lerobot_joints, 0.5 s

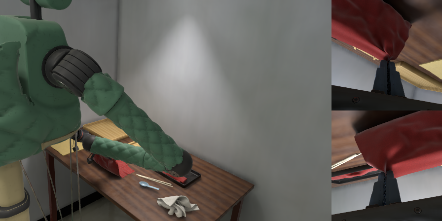R joints 43 29 -107 124 -15 -96 103, 456 13 123, 76 1 -65, -1 100 0, 2. L joints -28 29 -22 131 -19 -54 63, 454 218 122, 76 0 -65, -21 95 -24, 2. Torso joints 935. Base. Camera -443 -1088 957, 71 60 -35, 67 -74 9
{"right_j1.pos": 42.8, "right_j2.pos": 29.1, "right_j3.pos": -106.9, "right_j4.pos": 123.5, "right_j5.pos": -14.9, "right_j6.pos": -96.3, "right_j7.pos": 103.1, "right_grip.pos": 2, "left_j1.pos": -28.2, "left_j2.pos": 28.7, "left_j3.pos": -21.6, "left_j4.pos": 131.2, "left_j5.pos": -19.5, "left_j6.pos": -53.9, "left_j7.pos": 62.6, "left_grip.pos": 2, "t1.pos": 935.3, "forward.pos": 0.0, "left.pos": 0.0, "turn_left.pos": 0.0}

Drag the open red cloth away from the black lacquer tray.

{"right_j1.pos": 38.8, "right_j2.pos": 27.8, "right_j3.pos": -111.4, "right_j4.pos": 120.2, "right_j5.pos": -23.0, "right_j6.pos": -97.8, "right_j7.pos": 106.5, "right_grip.pos": 4, "left_j1.pos": -35.2, "left_j2.pos": 26.0, "left_j3.pos": -20.5, "left_j4.pos": 127.5, "left_j5.pos": -29.3, "left_j6.pos": -43.7, "left_j7.pos": 67.1, "left_grip.pos": 3, "t1.pos": 935.4, "forward.pos": 0.0, "left.pos": 0.0, "turn_left.pos": 0.0}
